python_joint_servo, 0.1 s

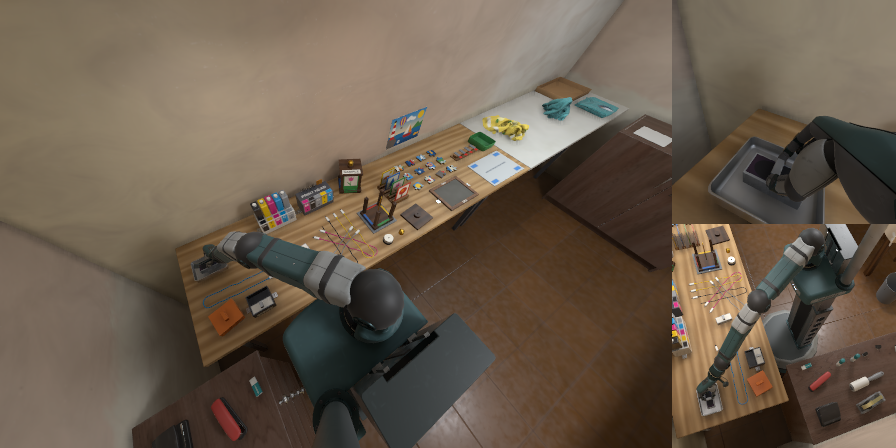R joints -29 98 44 -7 43, 687 393 50, 3 49 -87, 100 -7 0, 11, tips 15 29 124, 15 66 125, 7 45 63. Torso joints 937. Base. Camera -1 134 1016, 46 -31 -83, -55 -83 0
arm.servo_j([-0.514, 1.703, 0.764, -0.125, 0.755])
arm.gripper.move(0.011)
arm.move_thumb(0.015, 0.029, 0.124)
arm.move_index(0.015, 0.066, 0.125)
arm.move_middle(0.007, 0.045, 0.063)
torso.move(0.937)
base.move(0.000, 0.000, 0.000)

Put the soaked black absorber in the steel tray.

arm.gripper.move(0.014)
arm.move_thumb(0.016, 0.028, 0.124)
arm.move_index(0.015, 0.067, 0.125)
arm.move_middle(0.007, 0.044, 0.063)
